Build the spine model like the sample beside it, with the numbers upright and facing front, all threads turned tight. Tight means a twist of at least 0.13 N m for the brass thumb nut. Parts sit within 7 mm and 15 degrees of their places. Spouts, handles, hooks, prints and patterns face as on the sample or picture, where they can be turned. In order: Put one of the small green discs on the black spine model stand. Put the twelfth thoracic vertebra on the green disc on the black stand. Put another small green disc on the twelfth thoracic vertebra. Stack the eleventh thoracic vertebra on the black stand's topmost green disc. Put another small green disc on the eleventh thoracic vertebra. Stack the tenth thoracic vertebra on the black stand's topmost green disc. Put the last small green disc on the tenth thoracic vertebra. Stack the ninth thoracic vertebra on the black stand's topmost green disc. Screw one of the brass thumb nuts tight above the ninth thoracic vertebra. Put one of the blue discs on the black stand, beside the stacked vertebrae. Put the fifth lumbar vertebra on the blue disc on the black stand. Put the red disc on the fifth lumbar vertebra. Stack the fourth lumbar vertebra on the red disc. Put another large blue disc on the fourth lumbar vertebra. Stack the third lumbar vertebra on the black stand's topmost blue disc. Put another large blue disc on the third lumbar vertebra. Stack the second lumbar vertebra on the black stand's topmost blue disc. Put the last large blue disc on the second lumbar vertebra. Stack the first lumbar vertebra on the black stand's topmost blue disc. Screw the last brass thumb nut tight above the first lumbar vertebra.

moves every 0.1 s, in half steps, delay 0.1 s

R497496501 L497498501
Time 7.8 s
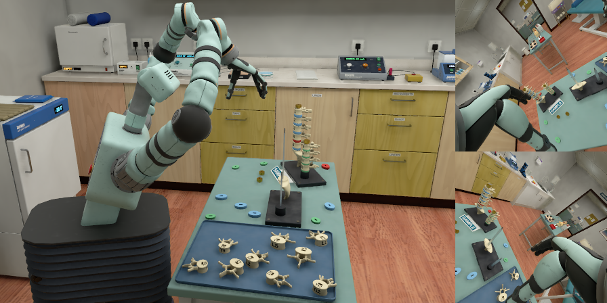C521 R513571548500600500598500520081t513490603i518589604m503590605e478572486 L490563622500600500402500480081t513510603i518411604m503410605e437557675

R496490500e496492500 L496490500
R491474499501500498500e481472496 L491474499501500498500e488476497
R487456499e474452494 L487458499e474454497
R487444499499500497500e474442497 L485446498499500497500e472442493
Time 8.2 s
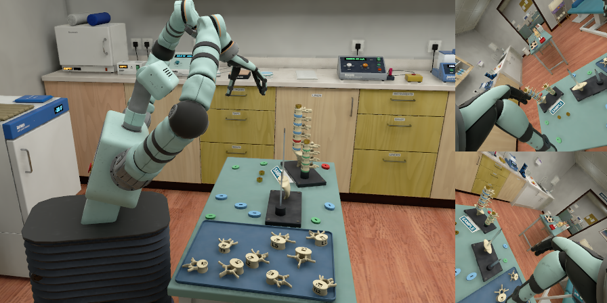C521 R512565548500600501598500520081t513490603i518589604m503590605e473566485 L489558622500600501402500480081t513510603i518411604m503410605e433551674

R491440499e477440503 L491440499e477442489
R499452502e485450503 L499452502e484450491
R504464500e489458498 L505464503e490456497
R504466500e489458498 L506466501e492456498
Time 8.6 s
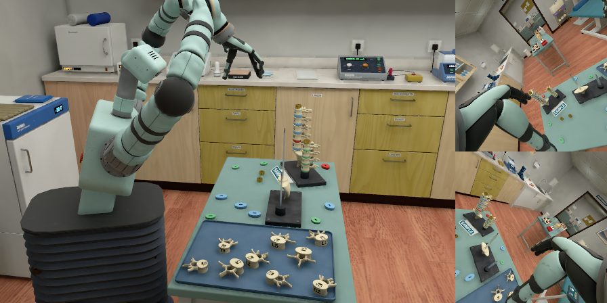C521 R511554548501600500598499520081t513490603i518589604m503590605e469553485 L488547622501600500402501480081t513510603i518411604m503410605e428539672

R502462501e488454500 L502462501e490456497
R499462502500500500500e490456501 L497462501500500500500e493456496
R501470503e493460500 L500468500e497460498
R503482502e497470498 L505482503499500502500e499468502
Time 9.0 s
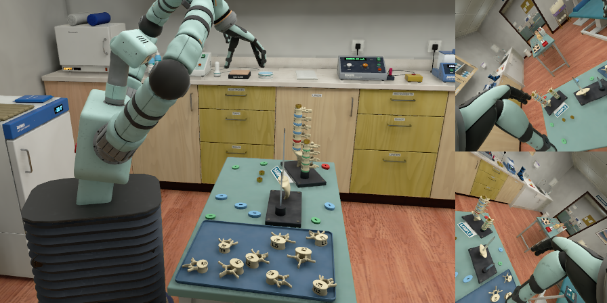C521 R512547548501600500598499520081t513490603i518589604m503590605e466543485 L489539622501600500402501480081t513510603i518411604m503410605e426529671

R504496500501500503500e501488498 L507498504
R503502502
R501498503500500500500
hold
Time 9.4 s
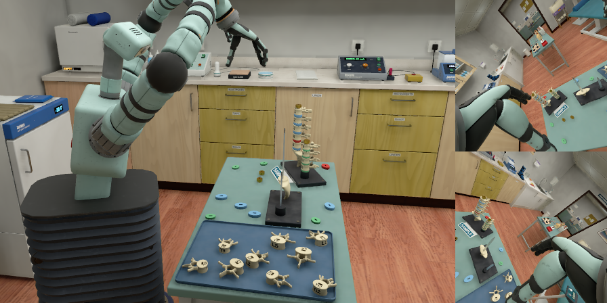C521 R514547549499600500598501520081t513490603i518589604m503590605e466542485 L491540622499600500402499480081t513510603i518411604m503410605e426527672

hold
B501501498
B505507488
B511516473
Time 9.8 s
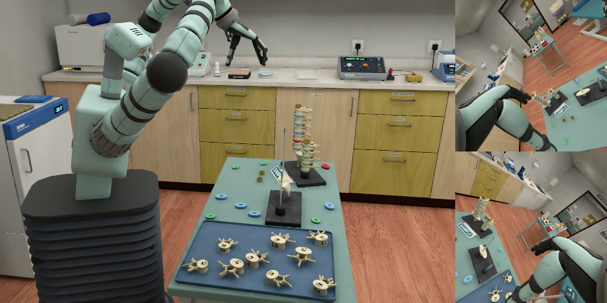C521 R513547546500600501599500517081t513490603i518589604m503590605e465542485 L491539620500600500401500483081t513510603i518411604m503410605e428527672

B517524458
B523530446
B527535437
B529537433
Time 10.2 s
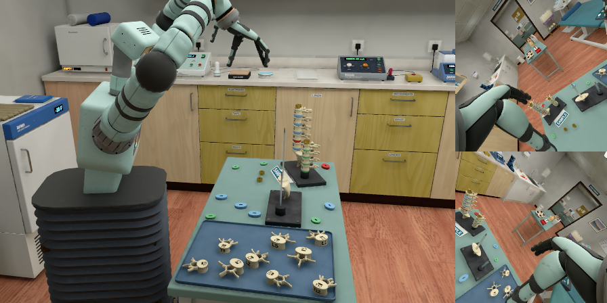C521 R515547543500600500600500502081t513490603i518589604m503590605e457542489 L505540620500600500400500497081t513510603i518411604m503410605e450527679

B529537432
R494496494 B527535436
B524531444
B519525456
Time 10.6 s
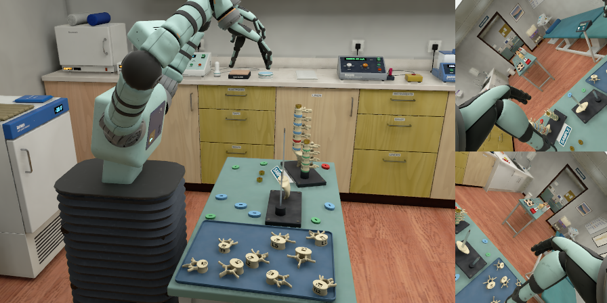C521 R515547537500600500598500483081t513490603i518589604m503590605e448542494 L521540614500600500401500517081t513510603i518411604m503410605e478527682

L493496496 B512517470
B506508485
hold
hold
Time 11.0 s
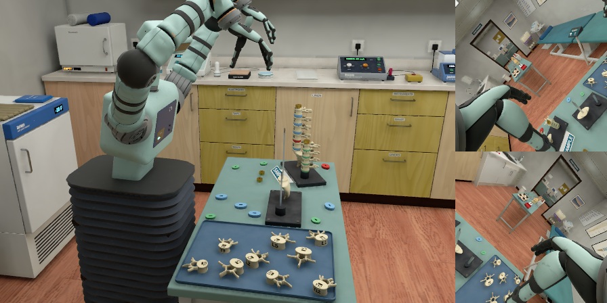C521 R515547535500600500597500477081t513490603i518589604m503590605e445542496 L525539611500600500403500523081t513510603i518411604m503410605e487527682

hold
hold
hold
hold
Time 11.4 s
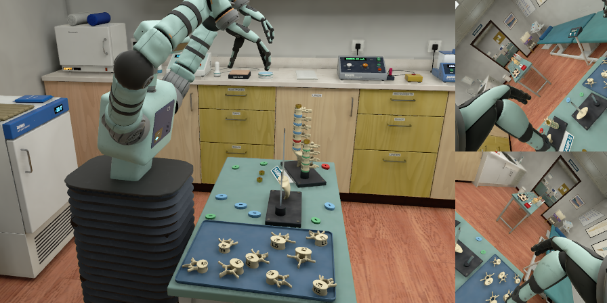C521 R515547534500600500597500477081t513490603i518589604m503590605e445542496 L525539610500600500403500523081t513510603i518411604m503410605e487527682

hold
hold
hold
hold
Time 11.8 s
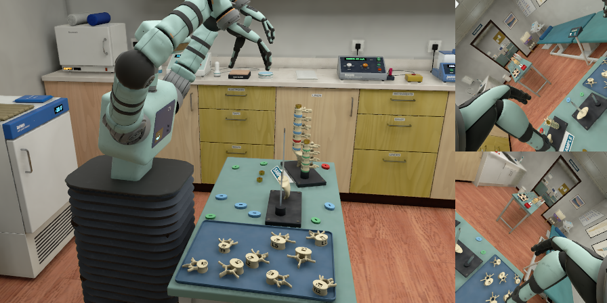C521 R515547534500600500597500477081t513490603i518589604m503590605e445542496 L524539610500600500403500523081t513510603i518411604m503410605e487527682

Lm500502500
Li498500500m500517498
Li496500500m500540486
Li496500500m501548466
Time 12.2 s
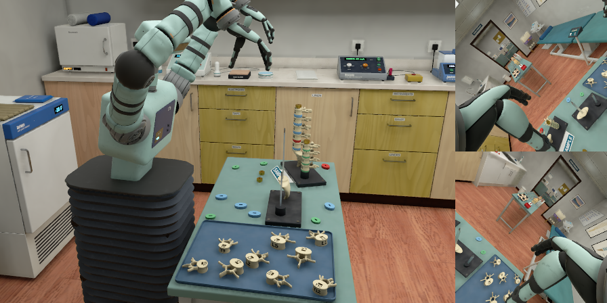C521 R515547534500600500597500477081t513490603i518589604m503590605e445542496 L525539611500600500403500523073t513510603i515411604m503438599e487527682

Li497500500m502536461
Lm502516470
hold
Lm500501495
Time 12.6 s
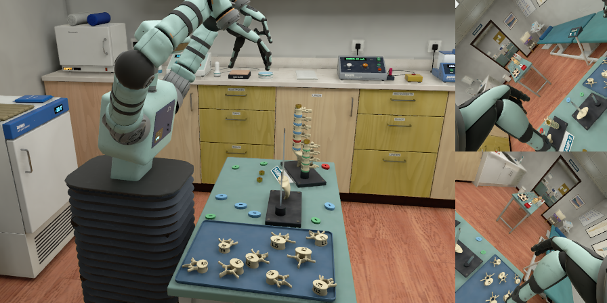C521 R515547534500600500597500477081t513490603i518589604m503590605e445542496 L524539611500600500403500523061t513511603i513411604m505463564e487527682

hold
Rm500498500
Ri498500500m500483498
Ri496500500m500460486
Ri495500500m501452466
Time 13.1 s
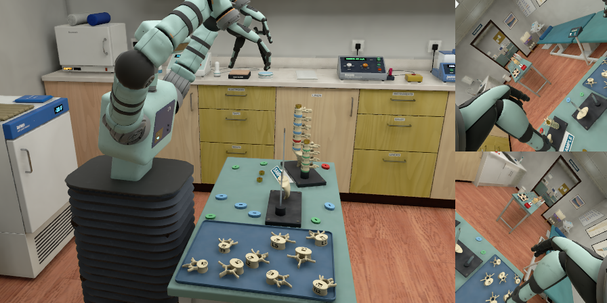C521 R515547534500600500597500477078t513490603i516589604m503572603e445542496 L524539611500600500403500523061t513511603i513411604m505464563e487527682

Rm502464461
Rm502484470
hold
Rm500499495
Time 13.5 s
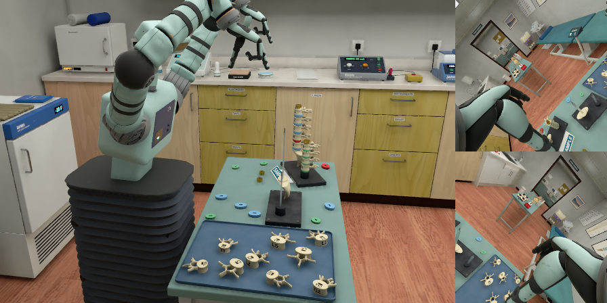C521 R515547534500600500597500477060t513489603i513587604m505537564e445542496 L524539611500600500403500523061t513511603i513411604m505464563e487527682

Rt500501500i500499500 Lt500499500i500501500
R502508497t500506501i500493501 L498508508500504500500t500494501i499506501
R510524490t500512501i500488501 L497524517500508500500t500490499i499511497e524526526
R523550476500502500500t500515501i500490500 L503548532500516500500t500487494i500515489e536546549
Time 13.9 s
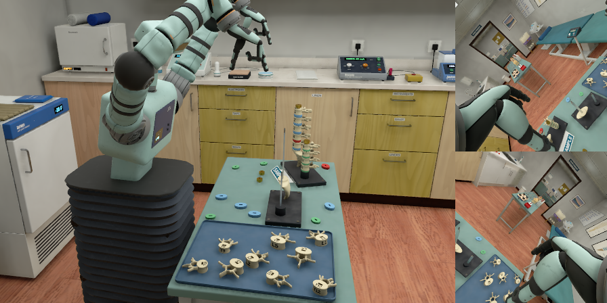C521 R516550533500600500597500477051t513495604i513580607m505536563e446543495 L524542612500600500403500526052t513505604i513417605m505464563e489529685

R535578463500504500500t500513500 L511576545500526500500t500487488i500513487
R541590454500504500500t500510500i500494499 L519592550500530500500t500489488i501510490
R542594448498506499500i500498500 L526598550500528500500t500491491i500503495
R540594442498506499500i500496500 L532600549500528500500t500496496i500503499
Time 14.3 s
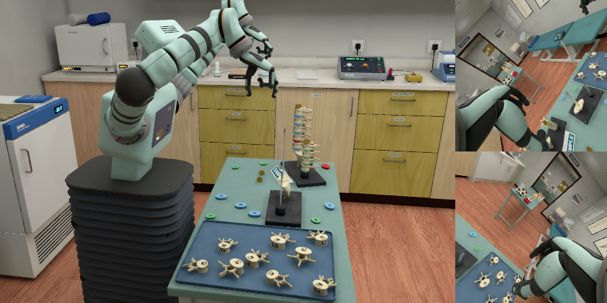C521 R525570523500600500596500473033t513509604i513571606m505536563e446553488 L529562622501600500411501545030t513490592i513432592m505464563e495544702

R538594439501506498500t500502500i500499500 L537600544500526500500t500497498i500502499
R539594437501508498500t500499500i500501500 L539600541499524502500t500498500
R538592434500508500500t500501500i500499500 L539602541501524503500t500499500
R538592434500508500500t500508499i500492499m500500498 L538602543502524501500t500498500i500502500
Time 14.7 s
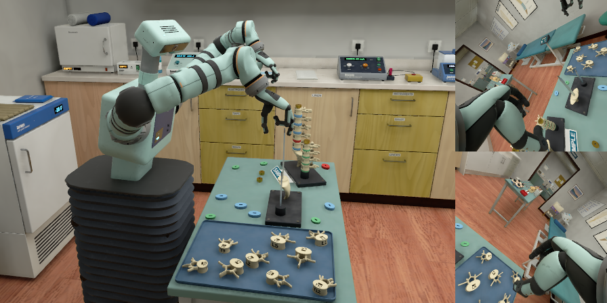C521 R535591508500600500595501468032t513509605i513571606m505536563e447563483 L538586632500600500421500562026t513487591i513434591m505464563e495560714

R538592434498508499500t500501500i500498500m501500500 L535602543501524498500t500494499i501506499m500500498
R535594435498506499500t500499500 L532602544500524500500t500501500i500500501m500500499
R534594434499506497500i500503500m500500501 L528602547500524500500t500501500m500499500
R534594434501506498500e523538497 L521602552500522500500m500500501
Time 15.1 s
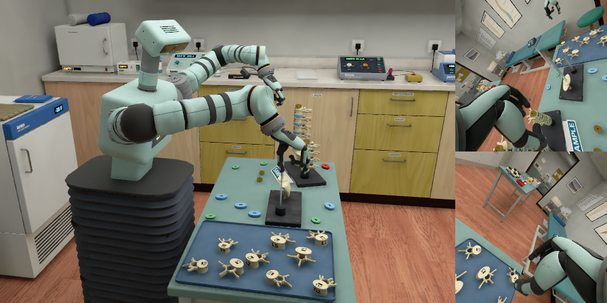C521 R543613493500600500593500464029t513511604i513568606m506536562e449572481 L545609642500600500434500575024t513486590i513436592m505464561e491570722

R534594434500506500500e528536500 L513602554500522500500i500499500
R531594435498504499500 L505602556501524498500e483520518
R531594435499504497500 L496600558501524498500e485516514
R529596438499504497500 L487598562500522500500e485516514
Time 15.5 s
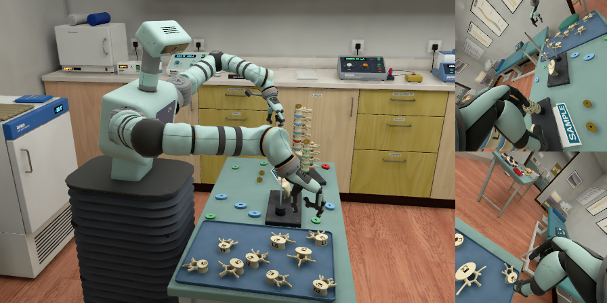C521 R552638477499600501592501460030t513510604i513568605m505536562e455581481 L547636656500600500450500587025t513487591i513435592m505464562e486574726

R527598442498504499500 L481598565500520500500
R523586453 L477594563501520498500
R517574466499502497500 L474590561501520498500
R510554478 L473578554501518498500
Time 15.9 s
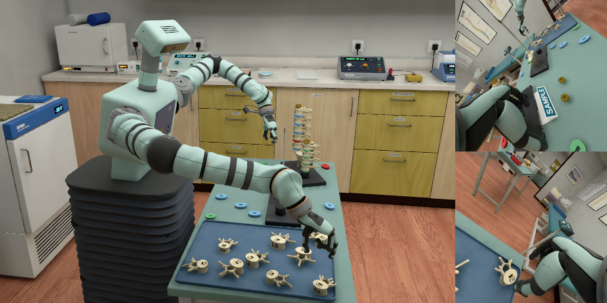C521 R556655468500600500591500459030t513510604i513568605m505536562e463593484 L542655668500600499462501592025t513487591i513435592m505464562e483578729

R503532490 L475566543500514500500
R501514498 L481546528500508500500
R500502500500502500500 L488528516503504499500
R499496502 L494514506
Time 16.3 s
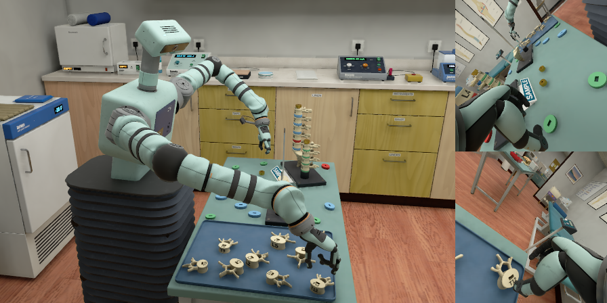C521 R557660466500600500591500458030t513510604i513568605m505536562e465596485 L538667675500600500468500595025t513487591i513435592m505464562e482581730

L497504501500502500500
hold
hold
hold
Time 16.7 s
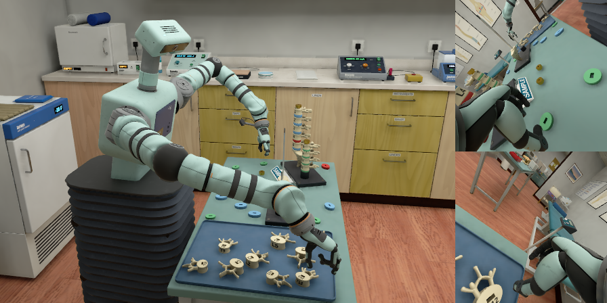C521 R557660466500600500591500458030t513510604i513568605m505536562e465596485 L538667675500600500469500595025t513487591i513435592m505464562e483582730

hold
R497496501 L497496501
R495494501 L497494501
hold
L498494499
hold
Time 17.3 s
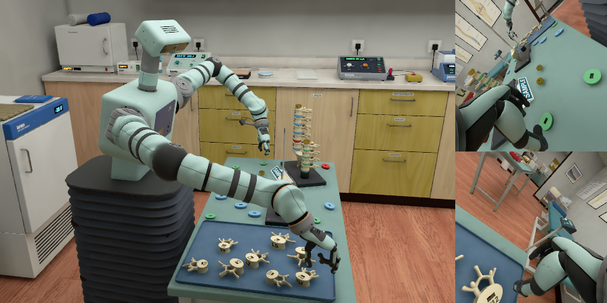C521 R557660467500600500591500458030t513510604i513568605m505536562e464596485 L538667675500600500469500595025t513487591i513435592m505464562e482582730

hold
R495498504497508501500 L497506501
R490502513493520505500 L498516499
R483508525485536510500 L501530498
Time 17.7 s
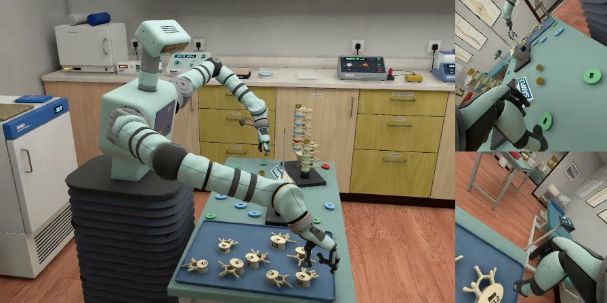C521 R556661468498600498587501451030t513510604i513568605m505536562e465595485 L538669675500600500469500595025t513487591i513435592m505464562e483583730

R477508531480550514500 L501540498
R476502530481556517500 L501540498
R474496524483556518500 L500532500
R475494515487550514500 L498522499
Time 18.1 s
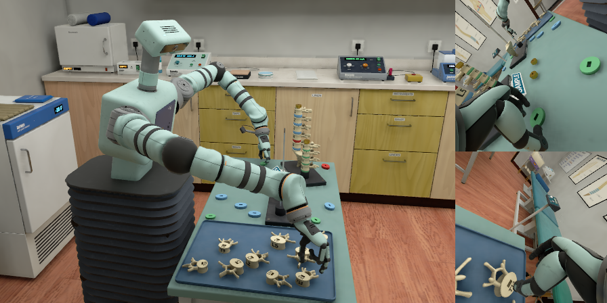C521 R551662473484598488561500421030t513510604i513568605m505536562e472593491 L539678675500600500469500595025t513487591i513435592m505464562e487588729

R479492509492540509500 L498510499
R485500503497526505500 L497502498
R493506500499512502500
R496504500
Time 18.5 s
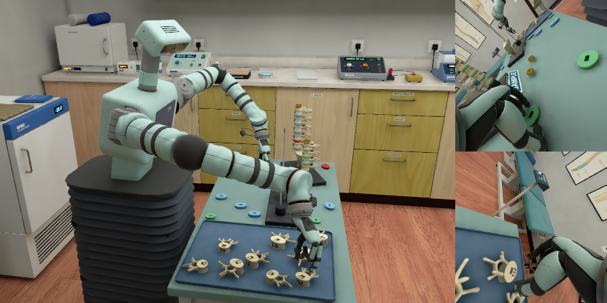C521 R548662474477597488543500410030t513510604i513568605m505536562e476594494 L539680674500600500469500595025t513487591i513435591m505464562e487589729

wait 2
Li500499500
R497498501 Lt500498500i500502500
R497504501502502501500 Lt501492500i500505500
R498512499 L497498501501500503500t501490500
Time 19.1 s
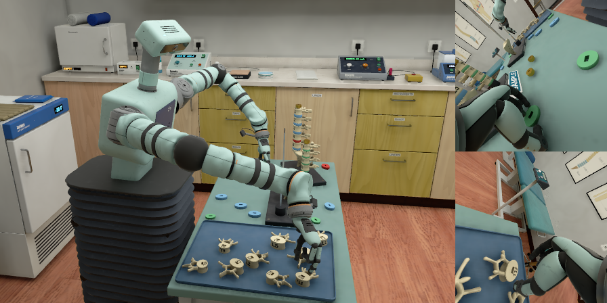C521 R547663474476597489543500410030t513510604i513568605m505536562e477594495 L539680674500600500469500595022t513485591i513436591m505464562e487589729

R498524499 Lt501493500i501505500
R496532500500502500500e512518511 L500498500t500500499i501505501
R496532500e511516513 Lt499505500i500501500
R497526501 Lt499501499i500504499m500500498
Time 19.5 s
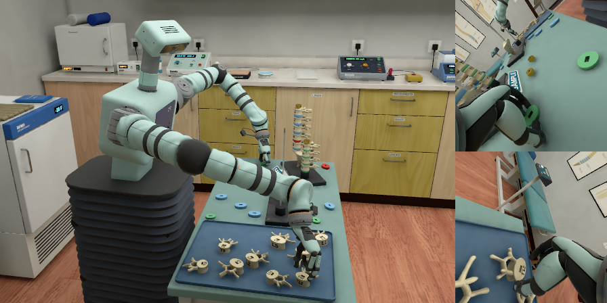C521 R547670474476597490542501409030t513510604i513568605m505536562e478597496 L539680674499600500469500595016t514481590i514441592m505464562e488589729

R499516502 Lt500495498i501506497m500500497
R497508501 L496496500t501490497i502510496
R496502500 L494480494499498497500t501490498i501510497m500500497
L493460484
